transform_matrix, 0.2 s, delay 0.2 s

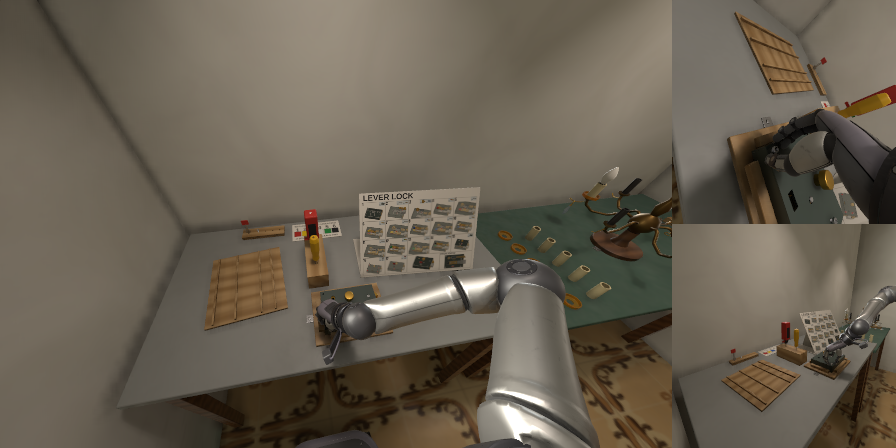R 402 -39 881, 0 0 -100, 87 49 0, 17, tips 12 25 105, 20 54 105, 5 55 105, -8 34 55. Base. Camera 132 -16 1515, 72 -13 -68, -17 -98 0
matrix: -0.494 0.869 0.004 0.402 0.869 0.494 0.003 -0.039 0.001 0.005 -1.000 0.881; gripper: 0.017; thumb: 0.012 0.025 0.105; index: 0.020 0.054 0.105; middle: 0.005 0.055 0.105; ring: -0.008 0.034 0.055
base: 0.000 0.000 0.000

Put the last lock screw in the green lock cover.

matrix: -0.472 0.882 0.002 0.410 0.882 0.472 -0.004 -0.033 -0.005 -0.001 -1.000 0.902; middle: 0.005 0.054 0.105; ring: -0.008 0.034 0.056
